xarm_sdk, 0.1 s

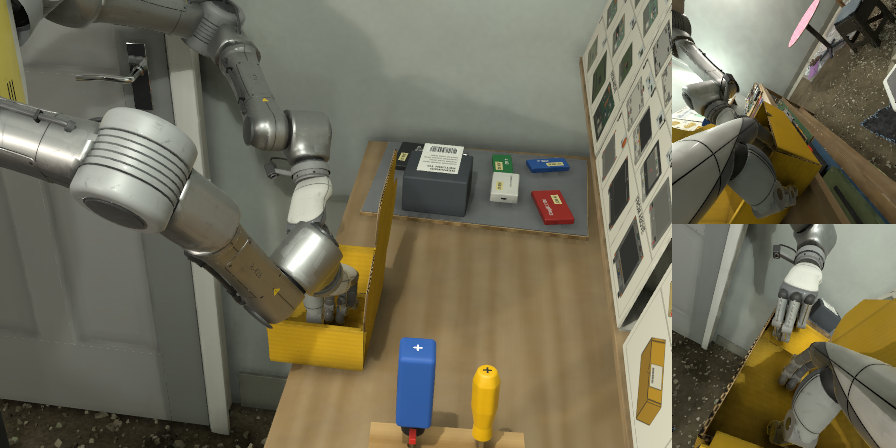R 593 65 18, 1 0 -100, 16 99 0, 50, tips 13 16 134, 25 81 135, 6 83 135, -11 44 67. L 561 195 33, 39 -14 -91, 10 99 -11, 22, tips 15 -29 133, 24 -68 133, 6 -67 133, -11 -46 62. Base. Camera 808 -996 880, -16 83 -53, 98 18 -1
right.set_servo_cartesian([592.7, 64.6, 18.0, 179.8, 0.5, 170.8])
right.set_gripper_position(409)
right.move_thumb(12.9, 15.7, 133.5)
right.move_index(25.0, 81.0, 134.7)
right.move_middle(6.4, 82.5, 134.7)
right.move_ring(-10.7, 44.3, 67.1)
left.set_servo_cartesian([560.7, 194.8, 33.1, -172.9, 23.4, 177.0])
left.set_gripper_position(183)
left.move_thumb(15.2, -29.2, 132.8)
left.move_index(24.4, -68.2, 133.4)
left.move_middle(6.4, -67.3, 132.8)
left.move_ring(-11.0, -46.1, 61.9)
base.move(0.0, 0.0, 0.0)

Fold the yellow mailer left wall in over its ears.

right.set_servo_cartesian([591.1, 62.2, 5.1, 179.3, 0.4, 170.7])
right.set_gripper_position(285)
right.move_thumb(13.9, 22.6, 133.5)
right.move_index(25.0, 81.0, 135.7)
right.move_middle(6.4, 81.5, 134.7)
right.move_ring(-10.7, 43.3, 67.1)
left.set_servo_cartesian([562.4, 192.0, 29.0, -172.9, 23.3, 176.2])
left.set_gripper_position(174)
left.move_thumb(12.2, -33.2, 132.8)
left.move_index(25.4, -72.2, 135.4)
left.move_middle(6.4, -71.2, 134.8)
left.move_ring(-11.0, -46.7, 60.0)
base.move(0.0, -0.2, 0.0)
